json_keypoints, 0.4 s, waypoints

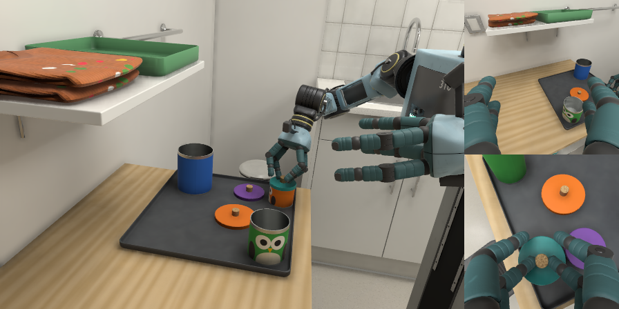R 407 -96 91, 34 42 -84, 79 -62 0, 30, tips 19 -23 131, 19 23 131, -19 15 129, -19 -15 129. L 411 314 337, 79 -55 -27, -58 -81 -5, 112, tips 19 66 131, 19 -66 131, -19 -66 131, -19 66 131. Base. Camera 612 739 499, -8 -92 -39, -100 6 6
{"right": {"points": [366.5, -147.0, 191.6, 387.2, -80.8, 90.5, 426.4, -111.7, 90.6], "thumb": [18.6, -23.0, 131.0], "index": [18.6, 23.1, 131.3], "middle": [-18.6, 14.8, 129.1], "ring": [-18.6, -14.5, 129.1]}, "left": {"points": [316.1, 380.2, 368.9, 373.0, 260.9, 333.2, 449.3, 368.0, 340.1], "thumb": [18.6, 66.1, 131.0], "index": [18.6, -66.1, 131.0], "middle": [-18.6, -66.1, 131.0], "ring": [-18.6, 66.1, 131.0]}, "base": [0.0, 0.0, 0.000]}

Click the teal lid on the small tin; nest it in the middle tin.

{"right": {"points": [367.7, -146.1, 176.4, 387.9, -79.9, 75.2, 426.8, -110.6, 75.0], "thumb": [18.6, -22.7, 131.3], "index": [18.6, 23.2, 131.6], "middle": [-18.6, 3.0, 125.3], "ring": [-18.6, -3.2, 125.2]}, "left": {"points": [316.1, 380.3, 369.1, 372.9, 261.0, 333.4, 449.3, 368.1, 340.0]}, "base": [-0.1, -0.1, 0.000]}
